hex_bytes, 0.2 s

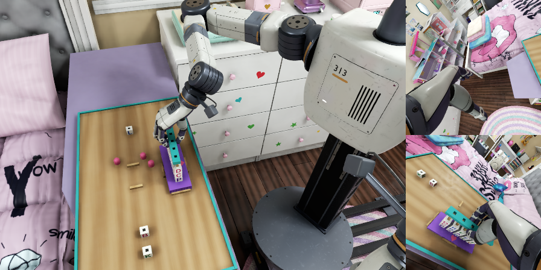R -86 659 612, -1 100 0, -95 -1 -31, 18, tips 16 30 124, 21 63 125, 4 63 125, -13 61 122, -28 61 109. L 177 453 105, 0 100 0, 77 0 64, 96, tips 15 12 123, 21 -106 124, 4 -106 125, -13 -107 122, -28 -104 102. Base. Camera 1546, 1 72 70, 100 -1 0

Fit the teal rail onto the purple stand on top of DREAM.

7FE7FC80E800800800F727F37FF801800800800800800800800800800800800800800800800800800800000800800800800800800800800800800800800800800800800800800
